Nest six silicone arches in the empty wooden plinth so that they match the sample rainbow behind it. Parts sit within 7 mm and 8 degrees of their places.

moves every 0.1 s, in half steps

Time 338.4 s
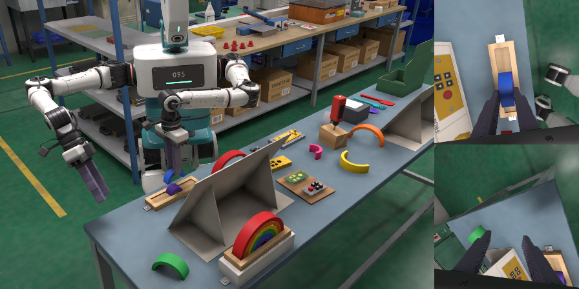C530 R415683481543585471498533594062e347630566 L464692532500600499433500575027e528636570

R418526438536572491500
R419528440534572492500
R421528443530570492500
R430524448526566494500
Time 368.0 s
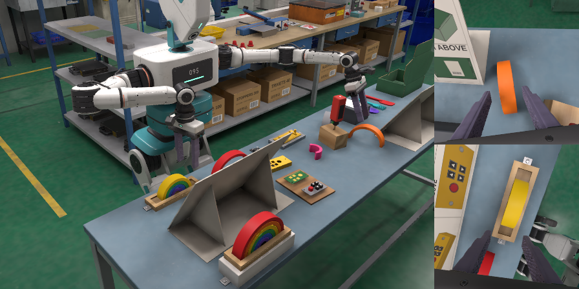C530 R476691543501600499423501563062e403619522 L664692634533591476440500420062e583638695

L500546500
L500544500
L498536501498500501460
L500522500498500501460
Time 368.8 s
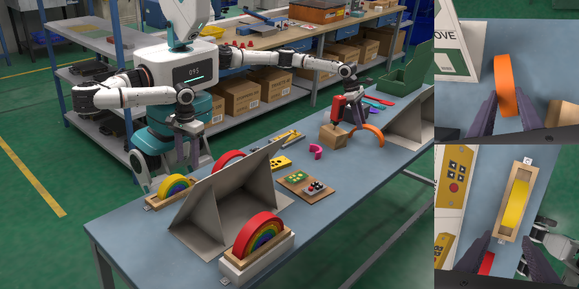C530 R476691543501600499423501563062e403619522 L664702634532591476440500420033e582642696

hold
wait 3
L500500500500500500492
hold
hold
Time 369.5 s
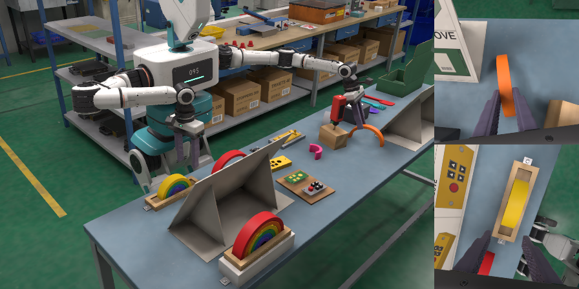C530 R476691543501600499423501563062e403619522 L664702634532591476440500420024e582642696

R504490505500502500500 L500492500
R513482509500504500500 L500480500
R532478520500508500500 L500452500
R554480533500512500500 L500428500
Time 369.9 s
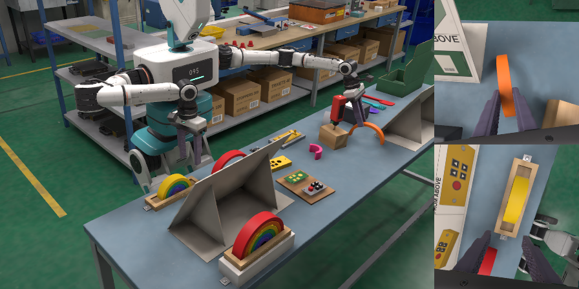C530 R479687545501600499425501566062e407616522 L664697634532591476440500420024e583640696

R574488546501514502500 L500410500
R586496553501516502500e608476507 L500406500e504464489
R591500558500516500500e611478517 L500426500
R593500557499514498500e605484524 L500452500
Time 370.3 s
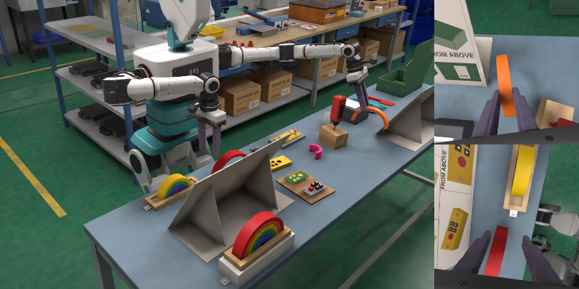C530 R497686556500600499433500574062e430611523 L664679635532592476440500420024e583634694

R589500554501514497500e596490528 L502478499
R579500548502512499500 L502492499
R558500536502510499500
R537500522
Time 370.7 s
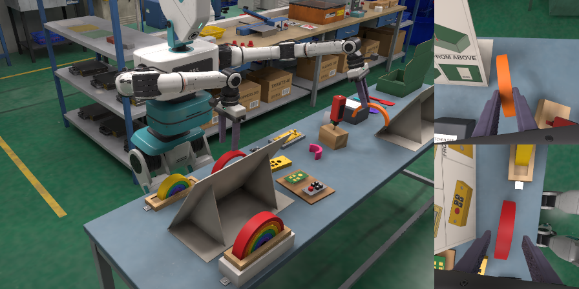C530 R514686567499600500440499580062e449610530 L664676635532592476440500420024e583633693

R519500511
R506500504499500498500
hold
hold
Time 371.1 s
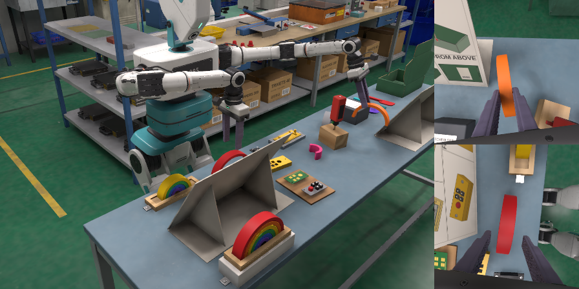C530 R516686568500600500441500580062e452610531 L664676634532592476440500420024e583633693

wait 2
R499500498
hold
R499500498
hold
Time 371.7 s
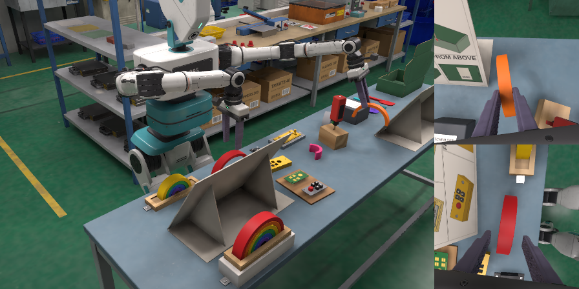C530 R516686568500600500441500580062e451610531 L664676634532592476440500420024e583633693

hold
R500514500
R500532500
R500546500
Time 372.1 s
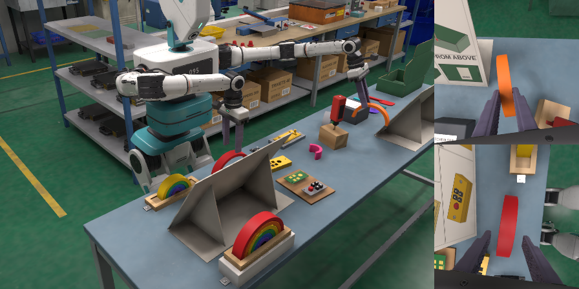C530 R516690568500600500441500580062e452612530 L664676634532592476440500420024e583633693

R500550500500500500460
R500538500500500500460
R501520502502500499460
R500508500500500500465
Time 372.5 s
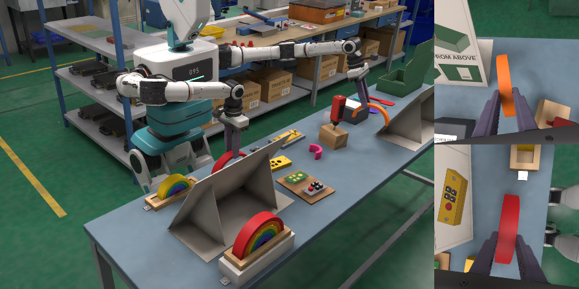C530 R516697568500600500441500580028e453616530 L664676634532591476440500420024e583633693

hold
hold
hold
R497502499500500500495
hold
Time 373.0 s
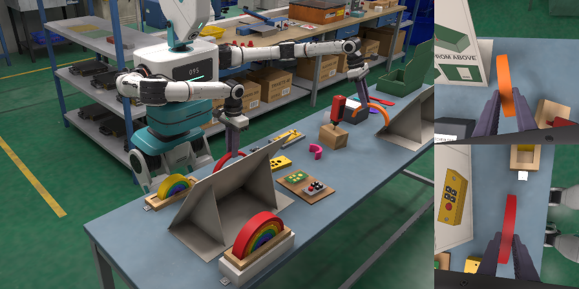C530 R516697568500600500441500580022e453616530 L664676635532592476440500420024e583633693

hold
R500494500 L493482499500504500500
R500480500 L483464497501508502500
R500452500 L471434494503512501500
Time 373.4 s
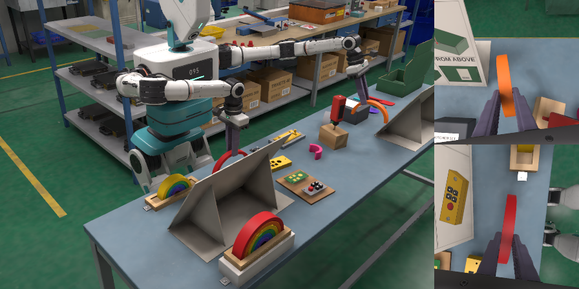C530 R516694568500600500441500580022e453615530 L662671634530592475437500422024e583632693

R499426498 L460412491505518502500
R496408495 L453398490505520502500
R490406489e477454507 L452394488505522502500
R477426471e461464497 L450392489506522504500
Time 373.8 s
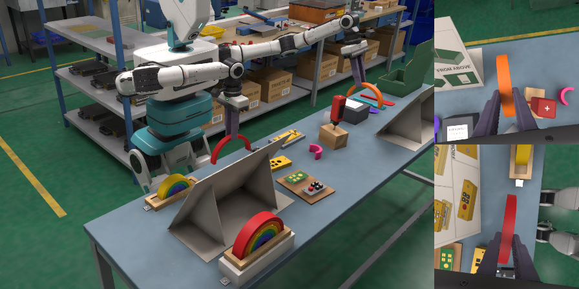C530 R515675566500600500441500580022e449607531 L652649632525593474426502433024e583624690

R462450450 L446396486506522504500
R447476428 L436414478505522502500
R437492413 L425438470504522500500e496472491
R433500408 L411466459504522503500e496488502
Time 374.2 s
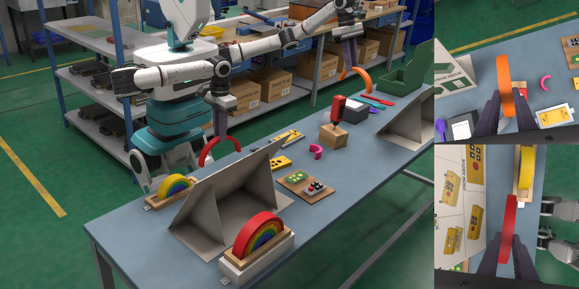C530 R503671550500600500441500580022e434606526 L637632627520594474416503446024e582616685

R433500408 L398486452504522503500e495492513
R433500408 L393498450502522504500e495488518
R433500408 L390500449503524505500e493484512
R433498408 L389502447503524505500e494480501
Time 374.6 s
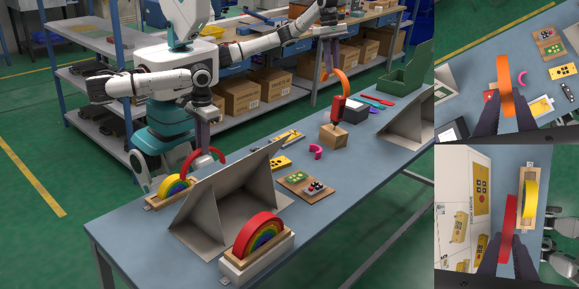C530 R488671530500600500440500580022e415611523 L614631616514596474408503462024e581613688

R433498408 L389502446502522504500
R433500408 L389502446500522504500e497484486
R434500410 L389500446500524504500e495478480
R436500415 L389500446500524504500e497480470
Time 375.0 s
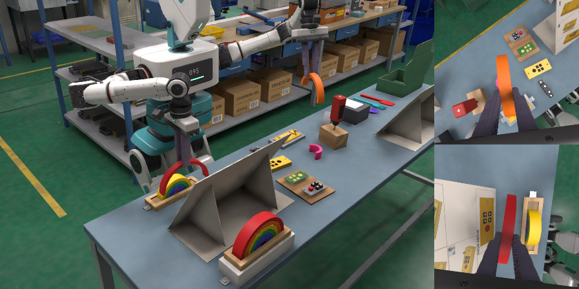C530 R473671510500600501441500580022e402616523 L590631604508596473402502478024e580609685

R442500422 L389500446500524504500e497484462
R457500441 L389500446500522504500e496484455
R473498462 L389500446500522504500e493482450
R487498482 L389502447500524504500e491480444
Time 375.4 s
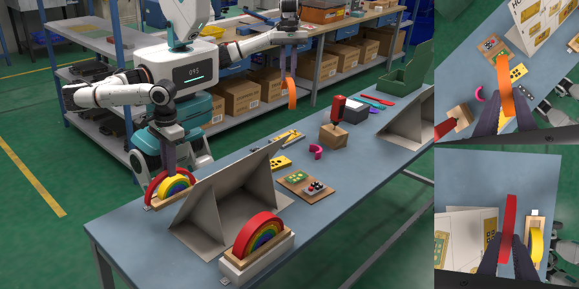C530 R465671498500600500441500580022e396618524 L566631593502596473400500495024e579605675

L391500446499524503500e487482442
L391500446497522504500e483480437
L389498447497522504500
L390498449497524504500
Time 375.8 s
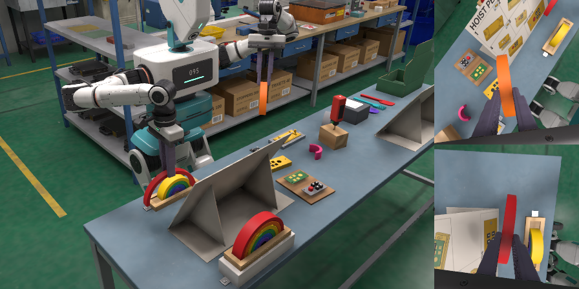C530 R465671498500600500441500580022e396618524 L541631581495596473401499513024e575600661

L392500448497522504500
L391498446497522504500e464482431
L389498447496522502500e458480432
L390498449496522502500e453484432
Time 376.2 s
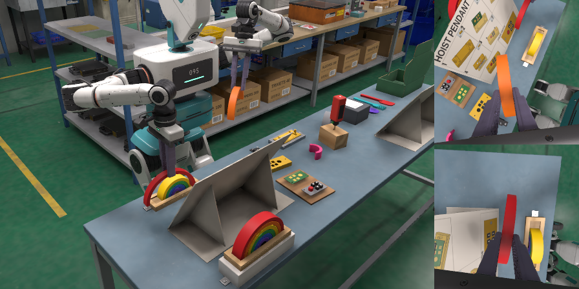C530 R465671498500600500441500580022e396618524 L517631570489596473404498529024e567596645

L392498448495524503500e449488432
L392500448495524503500e443490434
L394502447495522503500e441498433
L402514450495522503500e446514435
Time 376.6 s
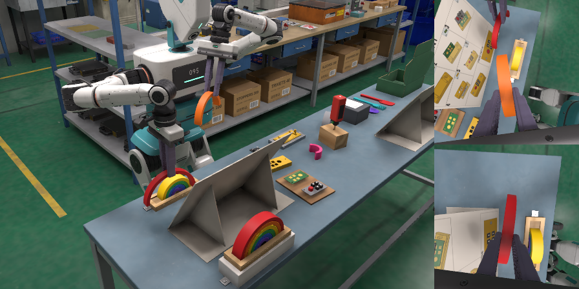C530 R465671498500600500441500580022e396618524 L494631558483595473411497545024e554594630

L414534453495522503500
L437562458493522504500
R500498500 L454586460493522504500
L462602463495522503500
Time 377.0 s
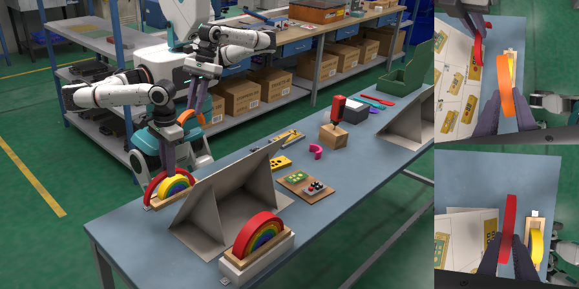C530 R465671498500600500441500580022e396618524 L480647549477593473420498560024e548602619

L464606464495522503500e496558469
L465608466493520504500e499558476
L469606468492520502500e495562476
L476600474494518501500e494560478
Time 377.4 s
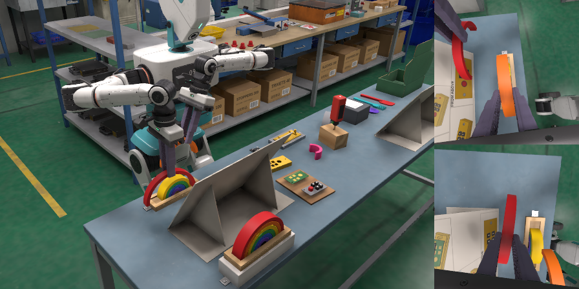C530 R464671498500600500441500580022e396618524 L473670542471592473431500572024e546616612

L483590479496512502500e494554483
L492566488e498536492
L498540496498502501500
L501516502
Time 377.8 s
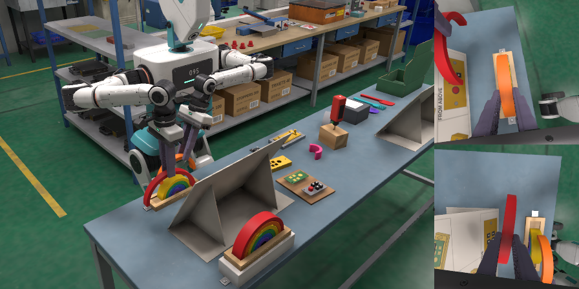C530 R464671498500600500441500580022e396618524 L471683539469591473434500575024e545624610

L501504502
hold
hold
L496508495
L491518491
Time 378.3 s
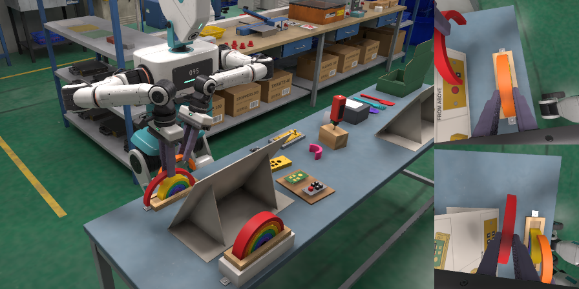C530 R465671498500600500441500580022e396618524 L471684539469591473434500575024e545625610

L488536488
L488548486500498500500
L493548490
L497540495
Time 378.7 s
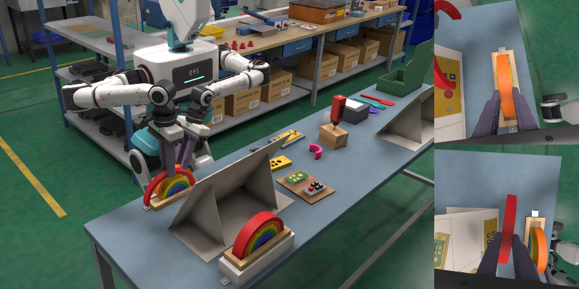C530 R464671498500600500441500580022e396618524 L469693537470591473433500574024e542630608

L497530499
L500522500
L501514502
L500506500
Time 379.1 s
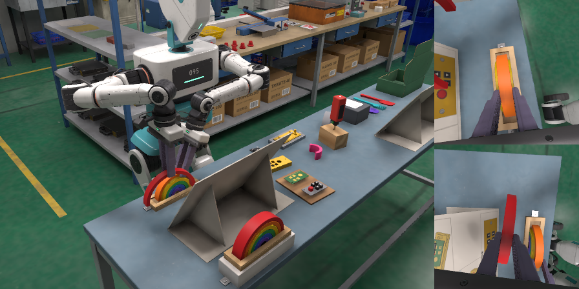C530 R465671498500600500441500580022e396618524 L468698536470591473433500574024e542633608

L500502500
L500500500
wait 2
L500500500500500500538
hold
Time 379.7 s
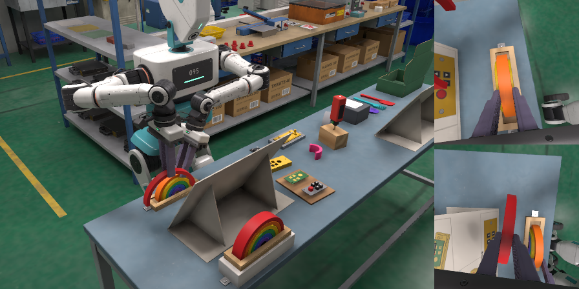C530 R464671498500600500441500580022e396618524 L468699536470591473433500574026e542634608

hold
hold
hold
hold
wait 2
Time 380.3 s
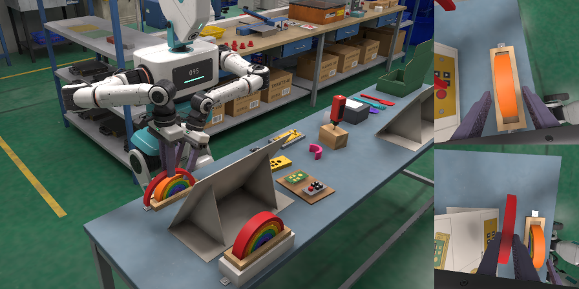C530 R464671498500600500441500580022e396618524 L468699536470591473433500574062e542634608

L500486500
L501470502e500480500
L509450509e510468506
R500500504 L521434521e527462518
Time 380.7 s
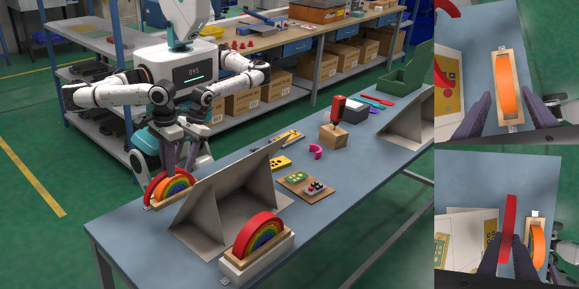C530 R464671498500600500441500580022e396618524 L470691538470591473433500574062e543630608

R503500521 L540430536e547460533
R508498543500498500500 L557438552
R514498573500494500500 L567460563
R517498599500492500500 L573490567
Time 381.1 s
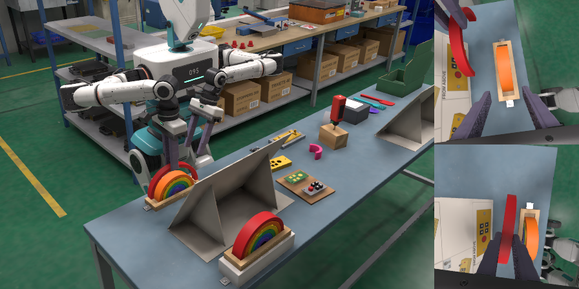C530 R467671510500600499438501579022e394618524 L482679549470591472433500574062e556623617

R511500608500492500500e491492504 L572520565
R499504603502492499500e489492505 L565540559
R485518579504492500500e480504505 L549540545
R474532551503494501500e474514506 L532526529
